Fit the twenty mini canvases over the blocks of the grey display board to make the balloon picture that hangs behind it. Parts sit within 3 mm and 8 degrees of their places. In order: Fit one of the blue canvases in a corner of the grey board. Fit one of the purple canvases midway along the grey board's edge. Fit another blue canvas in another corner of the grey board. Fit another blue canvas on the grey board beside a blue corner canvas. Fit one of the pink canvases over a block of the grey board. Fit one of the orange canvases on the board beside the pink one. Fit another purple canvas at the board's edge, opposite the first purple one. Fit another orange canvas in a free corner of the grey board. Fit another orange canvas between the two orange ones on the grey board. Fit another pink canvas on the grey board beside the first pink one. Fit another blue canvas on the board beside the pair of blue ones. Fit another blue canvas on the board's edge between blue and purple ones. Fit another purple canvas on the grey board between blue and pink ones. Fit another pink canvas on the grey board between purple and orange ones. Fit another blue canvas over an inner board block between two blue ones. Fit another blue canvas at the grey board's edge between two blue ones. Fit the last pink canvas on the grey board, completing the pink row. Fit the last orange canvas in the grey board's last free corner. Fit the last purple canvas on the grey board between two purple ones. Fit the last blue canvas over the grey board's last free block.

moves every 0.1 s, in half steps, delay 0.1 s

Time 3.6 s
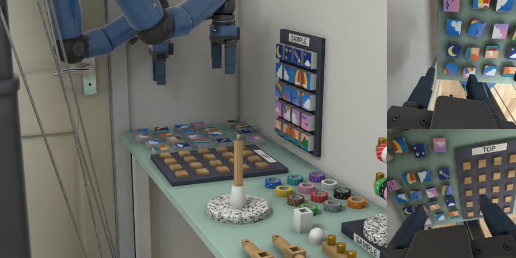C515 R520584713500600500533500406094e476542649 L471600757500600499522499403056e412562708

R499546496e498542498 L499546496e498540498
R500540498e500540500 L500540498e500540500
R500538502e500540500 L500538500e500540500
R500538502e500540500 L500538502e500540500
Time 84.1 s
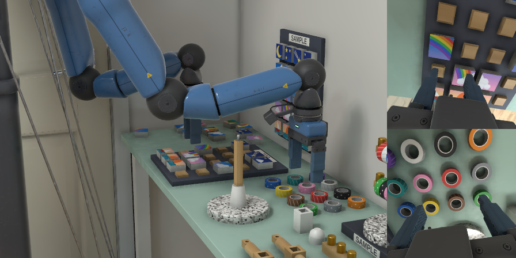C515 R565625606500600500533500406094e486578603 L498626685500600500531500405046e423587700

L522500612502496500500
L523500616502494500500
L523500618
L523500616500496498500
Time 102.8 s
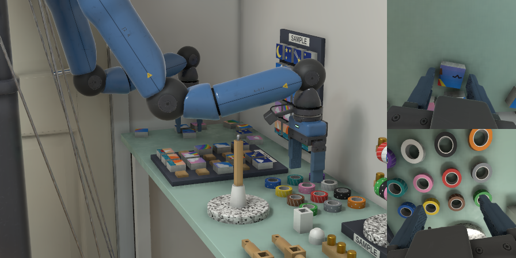C515 R565625606500600500533500406094e486578603 L494638747500600500400500492056e423587712

L500508500
hold
hold
L498500500500500498460
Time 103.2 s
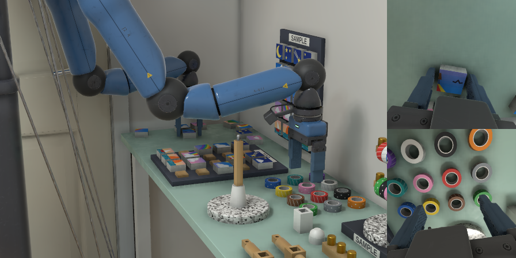C515 R565625606500600500533500406094e486578603 L494640747500600500400500492056e423587712

L498500500500500498460
L500500500500500500460
hold
L500498500500500500460
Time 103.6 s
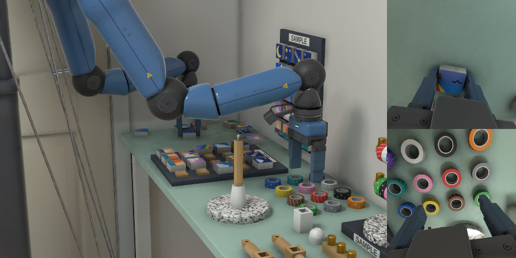C515 R565625606500600500533500406094e486578603 L494640747500600500400500492042e423587712

L500498500500500500490
L500496500500500500490
L500478500500500500490
L498454498500502500500
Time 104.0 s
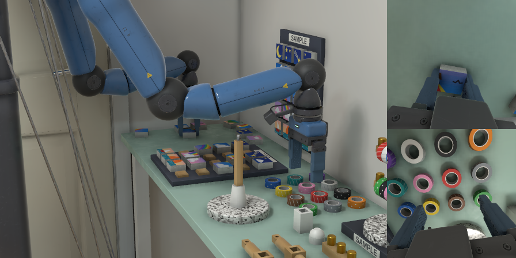C515 R565625606500600500533500406094e486578603 L494639747500600500400500492041e423587712

L501436486500506500500
L507432469500514500500
L515452442500528502500
L519478414500540502500
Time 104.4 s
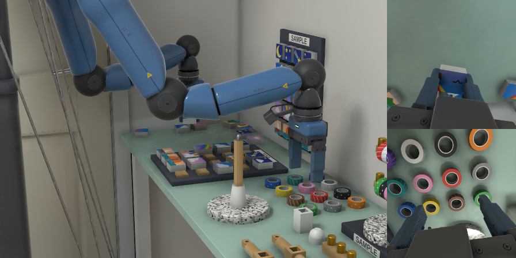C515 R565625606500600500533500406094e486578603 L495626742501600500400501500041e424587711

L524494393500550500500
L527498381500556500500
L528500377498556500500
L528500377498556500500
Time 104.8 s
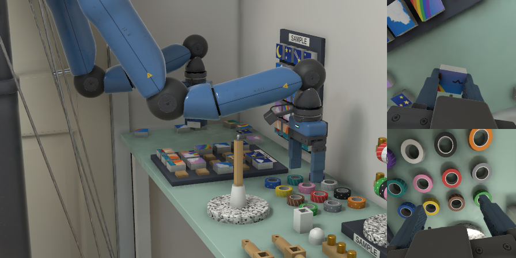C515 R565625606500600500533500406094e486578603 L501625718500600501407499538041e425587707

L528500377498558500500
L530500378498558500500
L530502378498558500500
L528502377498558500500
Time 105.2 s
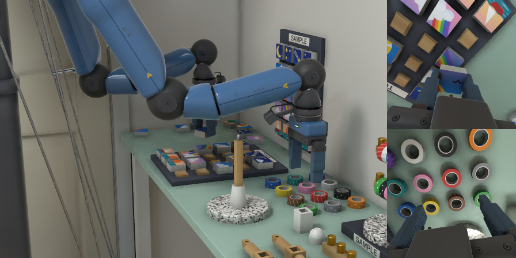C515 R565625606500600500533500406094e486578603 L507625692500600501432499574041e430586701

L525506387498552500500
L522514402498546500500
L518518430498532500500
L512516458500520500500
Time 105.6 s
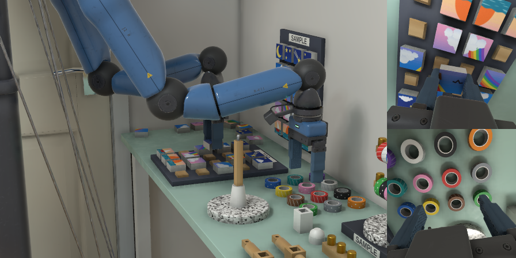C515 R565625606500600500533500406094e486578603 L513627669500600500464500593041e437583694

L504510480500510500500
hold
hold
hold
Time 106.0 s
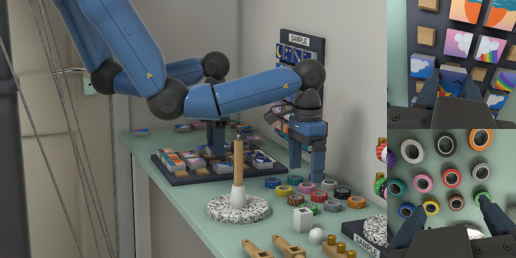C515 R565625606500600500533500406094e486578603 L514629665500600500470500595041e440582691

L502512502
L502524502
L500526502
L500522500
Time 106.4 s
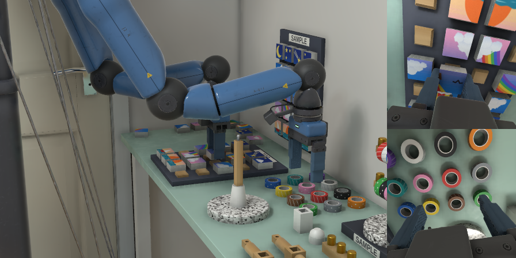C515 R565625606500600500533500406094e486578603 L514632665500600500470500595041e439582692

L500518500
L500514500
L500512500
L500512500
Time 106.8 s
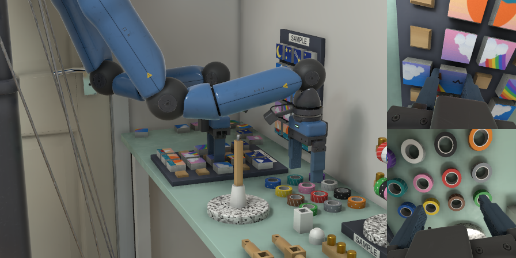C515 R565625606500600500533500406094e486578603 L514636665500600500470500595041e439582692

hold
hold
L500500500
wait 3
L500500500500500500510
L500500500500500500505
hold
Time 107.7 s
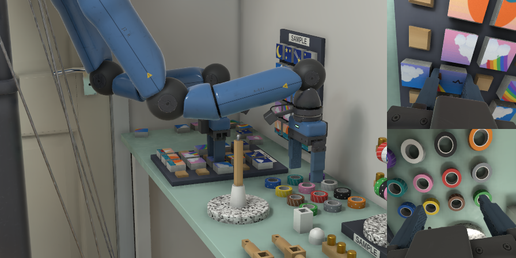C515 R565625606500600500533500406094e486578603 L514637665500600500470500595041e439582692

hold
hold
hold
hold
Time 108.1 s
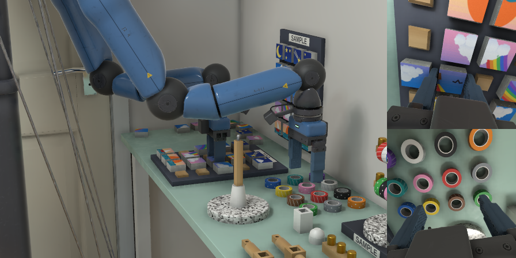C515 R565625606500600500533500406094e486578603 L514637665500600500470500595046e439582692

hold
L500490500
L500468500
L501452506500498500500
L499450522500490500500
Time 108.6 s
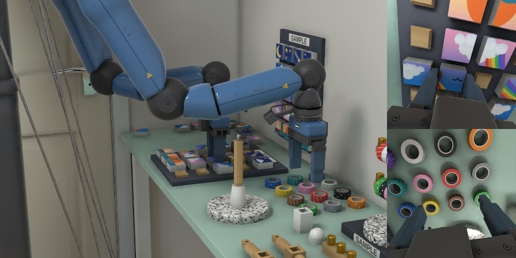C515 R565625606500600500533500406094e486578603 L514634665500600500470500595046e439582692

L502462546500476500500
L508482576500458500500
L514496600500442500500
L524500612500434500500
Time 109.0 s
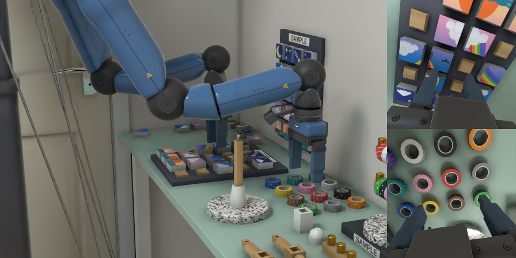C515 R565625606500600500533500406094e486578603 L515626675500600500453500588046e439583695

L536500615500430500500
L547500611500428500500
L556500607502426500500
L567498601502426500500
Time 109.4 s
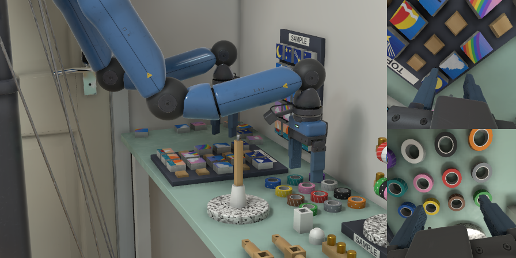C515 R565625606500600500533500406094e486578603 L522626700500600499415500552046e443581702

L575500593502430500500
L578508581500436498500
L570514563500448498500
L550516540502464498500
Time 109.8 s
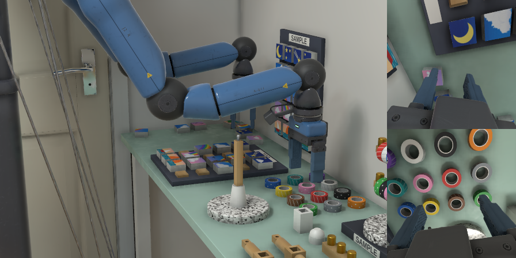C515 R565625606500600500533500406094e486578603 L537627720500600499400500502046e458572710

L530514521502480498500
L513506507500492498500
hold
L498500498
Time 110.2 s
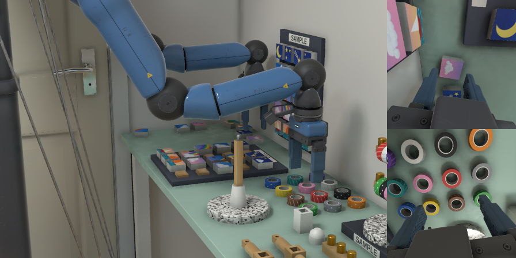C515 R565625606500600500533500406094e486578603 L545630727500600500402500483046e466566713

hold
hold
L502516500500502500510
L502532500
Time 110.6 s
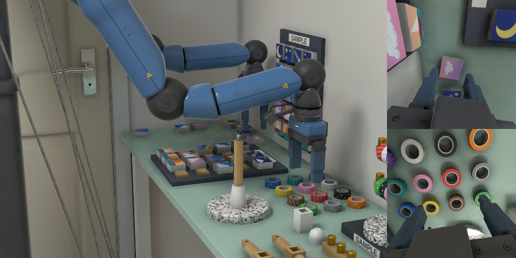C515 R565625606500600500533500406094e486578603 L545630726500600500401500483046e466566713

L500538500
L500538500
L500528500
L500516500
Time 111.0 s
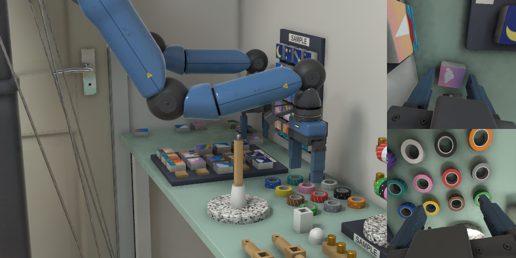C515 R565625606500600500533500406094e486578603 L545638727500600500401500484056e467565714

L500508500
hold
hold
hold
L498498500500500500460
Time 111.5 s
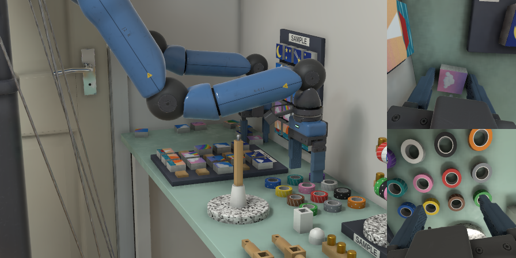C515 R565625606500600500533500406094e486578603 L545640727500600500401500484056e468564714

L498498500500500500460
L500500500500500500460
L500500500500500500460
L500500500500500500460
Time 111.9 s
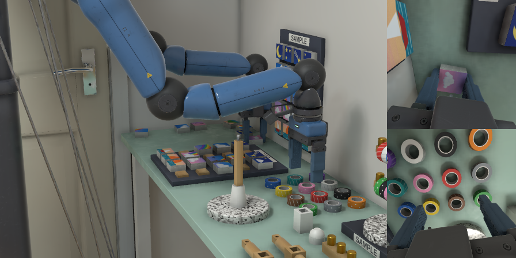C515 R565625606500600500533500406094e486578603 L545640727500600500401500484041e468564714

L500500500500500500490
L500486500500500500490
L500464500500500500490
L497444497500494500500
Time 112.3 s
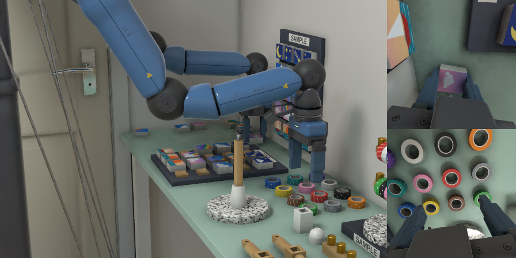C515 R565625606500600500533500406094e486578603 L545638727500600500401500484041e467565714

L489432493500484500500
L479442485500466502500
L468466476500444502500
L458488468500426502500
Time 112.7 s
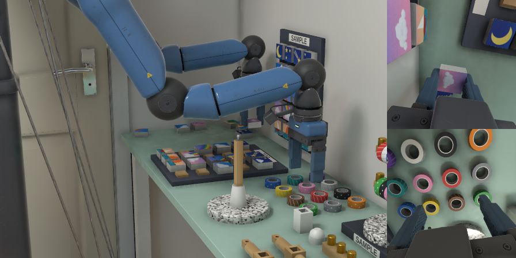C515 R565625606500600500533500406094e486578603 L542625724500600500406500465041e464568712

L451498464500414500500
L447500461500408500500
L445500461500406500500
L445500461500404502500
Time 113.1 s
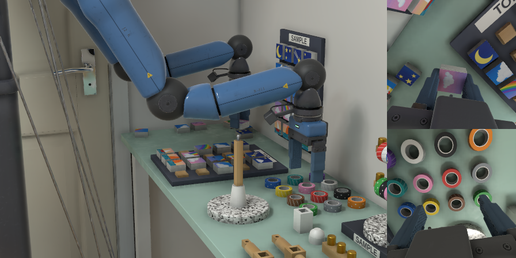C515 R565625606500600500533500406094e486578603 L531625716501600500447501415041e454576708

L445502461498404502500
L447500461498406500500
L447500461500406500500
L447500461500404500500
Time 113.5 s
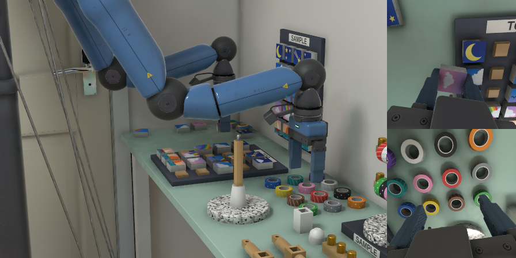C515 R565625606500600500533500406094e486578603 L520625707501600500516500401041e442582705

L447500461500404500500
L447500461498404502500
L447500461498406502500
L445500461500406500500
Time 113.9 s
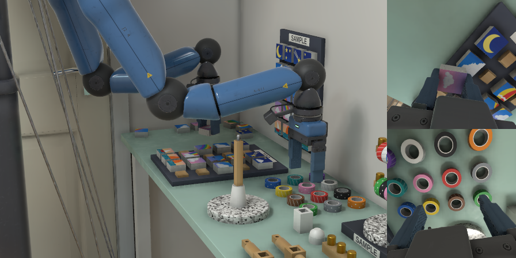C515 R565625606500600500533500406094e486578603 L508625699500600500578500437041e432585702

L447500463500404500500
L451504464500408500500
L454512467500418500500
L463516473498434500500
